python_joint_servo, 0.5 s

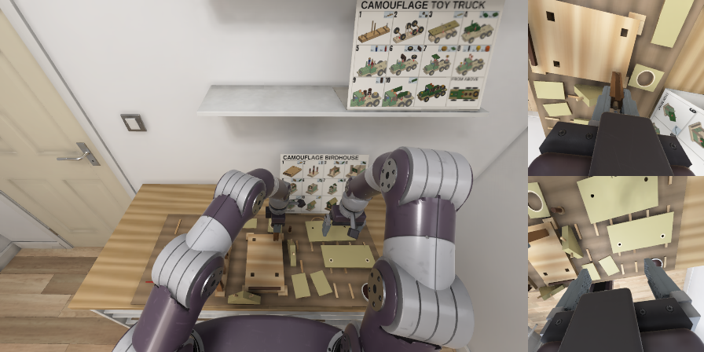R joints 11 21 19 106 0 34 -11, 421 -259 220, 0 0 -100, 0 -100 0, 94. L joints -28 51 15 72 0 42 119, 494 -43 134, 0 0 -100, 100 1 0, 21. Torso joints 780. Base. Camera 26 0 861, 73 1 -69, 2 -100 0
right.servo_j([0.190, 0.365, 0.335, 1.853, 0.000, 0.585, -0.190])
right.gripper.move(0.094)
left.servo_j([-0.493, 0.889, 0.261, 1.260, -0.005, 0.727, 2.078])
left.gripper.move(0.021)
torso.move(0.780)
base.move(0.000, 0.000, 0.000)

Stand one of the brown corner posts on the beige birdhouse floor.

left.servo_j([-0.493, 0.910, 0.265, 1.249, -0.006, 0.714, 2.079])
left.gripper.move(0.040)
